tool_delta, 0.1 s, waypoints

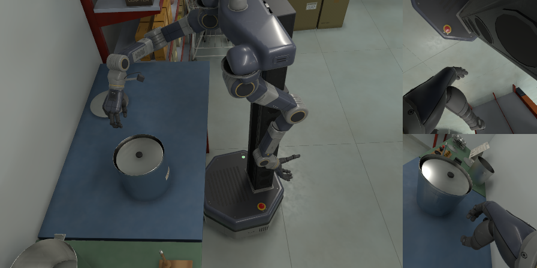R -403 1031 949, -1 100 -4, -27 -4 -96, 46, tips 15 16 124, 23 77 126, 6 77 126, -10 40 66, -21 39 59. L 359 1406 945, 96 19 21, 19 -98 4, 96, tips 15 21 118, 21 -115 119, 4 -115 120, -13 -116 117, -28 -113 96. Base. Camera 2051, -5 77 64, 100 7 0

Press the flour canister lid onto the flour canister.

R435431534500500514499t500500500i500500500m500500500r500500500l500499501 L500500500501500500500t500500500m500499501r500500500l500499499 B499500500
